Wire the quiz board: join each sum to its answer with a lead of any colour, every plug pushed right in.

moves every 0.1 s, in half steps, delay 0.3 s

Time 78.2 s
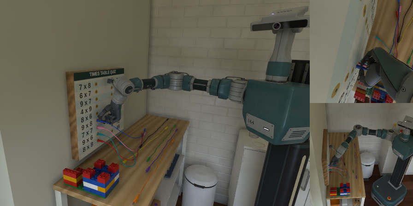C515 R437581454430560461523571567004t514533607i518559609m507545563r490543556l478542551e532532501

Ri500500499m500500506r500497504l501499505
Rr500499505l501500504
hold
Rr500500502l500500502
Rm500500501r500500501
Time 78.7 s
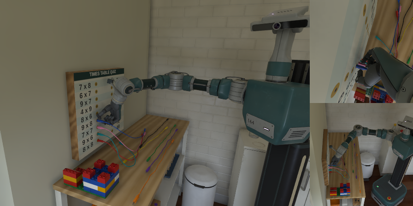C515 R437581454430560461523571567011t517529606i517565608m507544572r490540562l478539556e532532501

R504496500
R513488506
R526478512503496501500
R553474511510482501500
R574480507520468502500
R576502518524458502500e545492557
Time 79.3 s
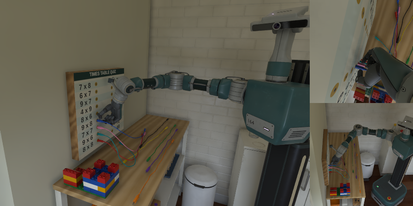C515 R439580455431560460523571567011t517529606i517565608m507544574r490540566l478539559e533532502

R563524532527452503500
R555540542527450503500
R553544546527452503500
R551542547527452503500
R551542547527452503500
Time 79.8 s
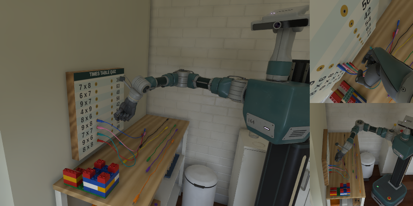C515 R456580461444567451495556583011t517529606i517565608m507544574r490540566l478539559e543530516

R551542547528452504500
R551544547528452504500
R550544545527452503500
R550542545527452503500
R552542544528452504500
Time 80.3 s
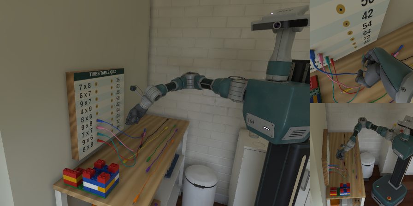C515 R468592473463578450459535584011t517529606i517565608m507544574r490540566l478539559e559534529

R552542544528452504500
R552544544527452503500
R549544543527452503500
R540550532525454504500
R528556520523460503500
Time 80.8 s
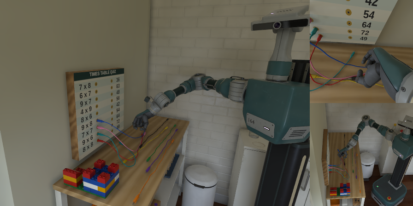C515 R484605487483590461421512560011t517529606i517565608m507544574r490540566l478539559e575536537

R515550510518470503500
R505540501513480502500
R502522499505490501500
hold
hold
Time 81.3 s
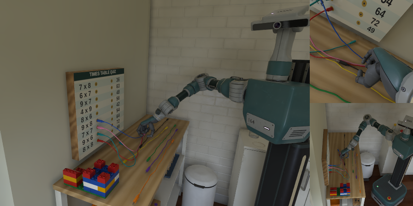C515 R492619494493597476405500530011t517529606i517565608m507544574r490540566l478539559e582536539

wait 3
R501498497
R499498498
hold
R502498499
hold
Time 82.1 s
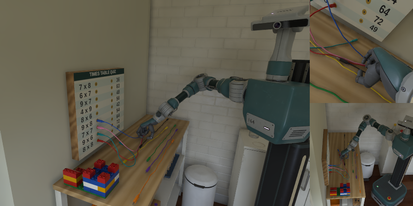C515 R492621494493597477404500527011t517529606i517565608m507544574r490540566l478539559e581536539

hold
R507506503t500505500i500495500
R510516508500502500500t501506498i501494498m500500499r500500499
R511520510t500501500i500499500m499500500r499500500
R508518505500502500500t500501499i500497499
R504518502t501508497i502491496m500500498r500500498l501500498
R502518499t500501501i500499501m500500501r500500501l501500500
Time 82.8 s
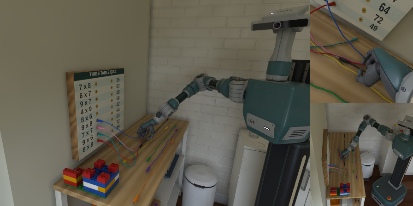C515 R492623495493597477404500528006t518532606i518562607m507544574r490540566l478539559e581537539

R498512492t500504499i500496499m500500499r500500499l500500499
R494506482t499493503i498508503m500500502r500500501l500500501
R491502477t500493501i499508501m500500501l500500501
R492500475t500492502i499510502r500500501
R492500475t500494501i499507501
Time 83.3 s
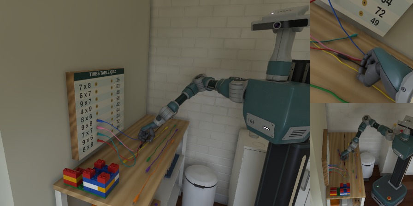C515 R492628495493597477404500529000t518536605i519557606m506544574r490540565l479539559e579537538

R493502472
R494502471t500499500
R496502470t501504499i501495499m500500499r500500499l500500499e473500490
R494502471t502509497i502490496m500500497r500500497l500500497
R493500472t502514495i502486494l501500497
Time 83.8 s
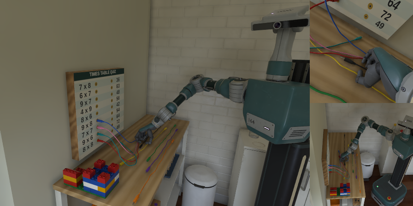C515 R490628490493597477404500529013t517528606i517567608m506544574r490540566l479539560e574538537

R494500471t501511496i501490496m500500497r500500497l501501497
R496500474t500493504i499507504m500500502r500500502l500500502
R497500483t499489504i498510505r500500502l500500502
R500500493t499487505i498511505l500499503
Rt500491503i499507503m500500501r500500502
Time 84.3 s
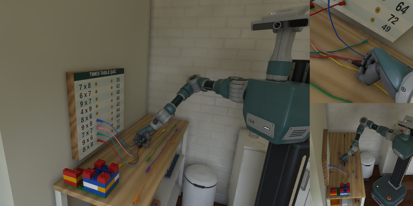C515 R488628482493597477404500529000t518538603i519557604m506544571r490540563l479539556e568539534

Rt500498501i500499501
Rt500503500i500495500
Ri501494499
Rt500505499i501494499
Ri501494500
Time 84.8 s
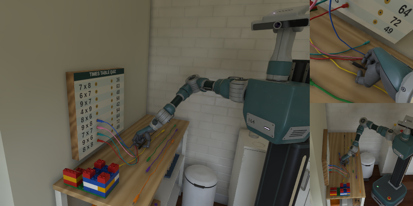C515 R487627480493597476404500529013t517527607i517566609m506543574r490540566l479539559e567539533

Rt500503500
Rt500503500i501495500
Rt500503500i501494499
Rt500503500
Rt500504500i500495499
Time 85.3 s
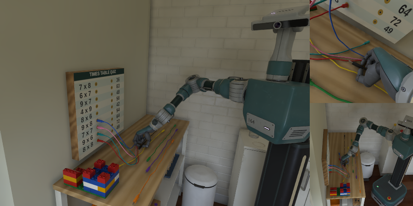C515 R487628480493597477404500529004t518532606i518559608m506543574r490540566l479539559e567539533

Rt500503498i500496498r500500499
Rt500503498i500496498m500500499r500501498l500501499
Rt500504498i501495498m500500498l500501498
Ri501495498m500500497r500501498
Rt501505497i501494497r500500498l501500498
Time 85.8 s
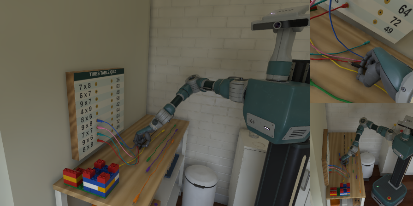C515 R487627480493597476404500529000t518535607i519554608m506543574r490540566l479539559e567539533

Rt501507497i501493497m500500498r500500498
hold
Rt501508496i502492496m500500499r500500499l500500499
Rt501509496i502491495m500500499
Ri501492495
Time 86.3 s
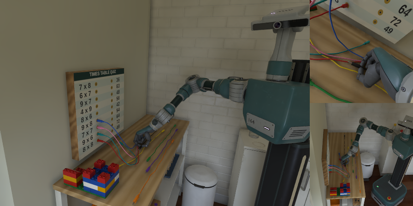C515 R487628480493597477404500529000t518535606i519553608m506544571r490541563l479540557e567539533

R503500501t500504498i499496497m500500501r500500501l500500501
R503498501t500499500i498504499m500500503r500500502l500500502
R503496501t500496500i498510500m500500502
R501492497t500496501i498510501m500500504r500500502l500500502
R496492486i498509501m500500502r500500502
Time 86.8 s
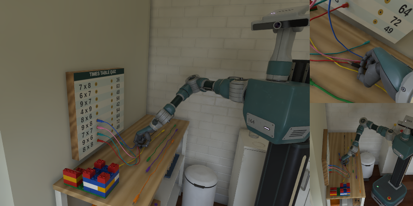C515 R487628480493597476404500529000t517536606i519552607m506544570r490540562l479540556e567539533

R495496480t500498500i499503500m500500502
R497504483i500499500l501500501
R500506493i500498500
R502504499
hold
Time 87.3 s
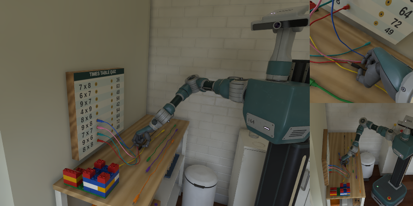C515 R486627478493597477404500529006t517532607i518564608m507543574r490540566l478540559e566539533

R504504500502500499500t500501500
Rt500504500i500497500
Rt500505500i500496500
hold
Ri500496501
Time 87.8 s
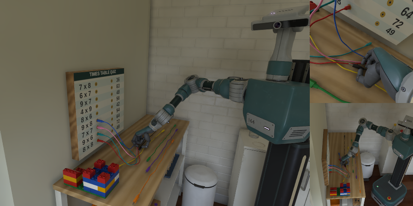C515 R486627477493597477404500529006t517531606i518562607m507543574r490540566l479539559e565539532

Ri500496501
Rt500501500i500501500
Rt500498499i500499499
Rt501509495i502489495m500500498r500500498l500500499
Rt502511494i503487494m500500497r500500497l500500497
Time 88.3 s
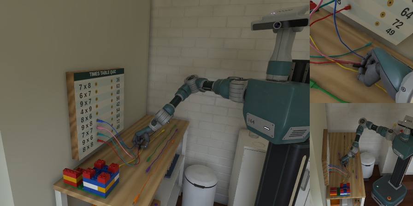C515 R486627478493597477404500529000t517536606i518559608m507543574r490540566l479539559e565539532

R503502498t502511494m500500497
Rt501512493i501488493m500500497r500500497l500500498
Rt502513492i498488493m500500497r500500497l500500498
Rt502514492i497488493m500500497l500500498
Rt504515491i498487492m500500497r500501498l500501498
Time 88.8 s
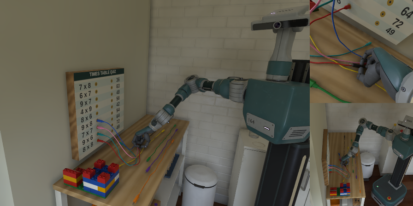C515 R486627478493597477404500529000t517536606i523556607m507543572r490540563l479540557e565539532

hold
Rt503514492i502486492m500501498r500501498l500501499
hold
Rt503515491i503485491l500500499
Rt503516490i503484490m500500499r499501499
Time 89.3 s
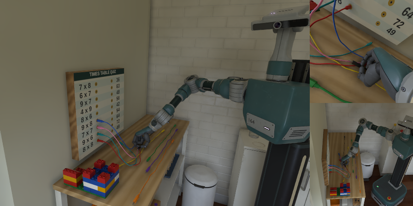C515 R486627477493597477404500529000t516539605i519554606m507544567r490541560l478540554e564539532

Rt504517489
R505486501
R507470500t504519488i504483489m500500499l501501499
R515466491t504520487i504482488r500500499
R531476482
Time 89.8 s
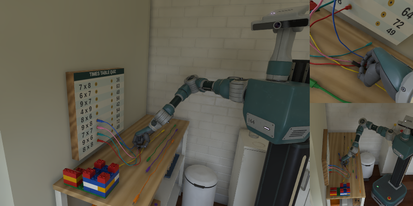C515 R486627477493597477404500529000t516539605i519554607m507544565r490542558l478541553e564539532

R546488475500498500500t504521486i504481486l500500499
R554496470t505522485i505480485m500500499r500501499
R546506472500498500500
R533514481t505523483i505479484
R519524489
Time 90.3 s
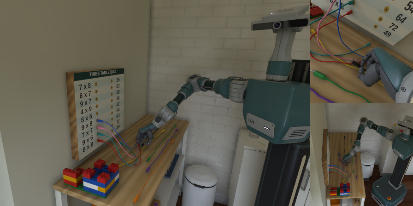C515 R492621475493597477404500529000t516539606i519553607m507544564r490542557l478542552e569538534

R509528495t505524483i505478483m500501499
R503520498t504519487i504483487m500500501r500499501l500500501
Rt502506495i501497495m500498504r500500503l501499504
Rt501493500i499509499m500499509r500497506l501497505
Rt501489502i498512500m499500509r500498507l501498506
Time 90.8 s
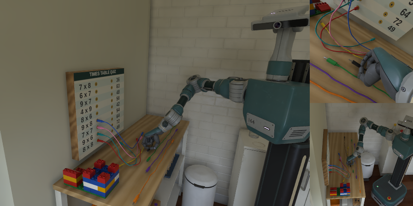C515 R499626470493597477404500528000t516539606i519553608m507545563r490543557l478541552e568539534

Rt500487503i498512501
Rt500494500i499505501r500500502
Rm500500501r500500502l500500501
Rl500500501
R502490499i500499500
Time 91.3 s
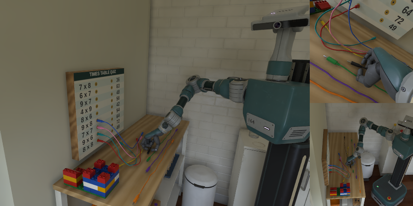C515 R500627470493597477404500528009t517530607i518565607m506544573r490540564l479539558e568540534

R503478501
R504468511
R509468523
R508478521
hold
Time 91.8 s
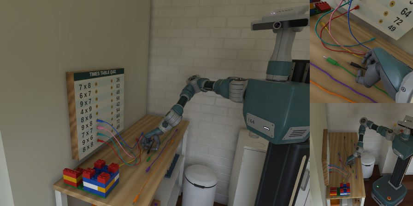C515 R499625470493597477404500528011t517528606i517566608m506544574r490540566l478539560e569539534

hold
hold
R497508479
R493516460
R492518458
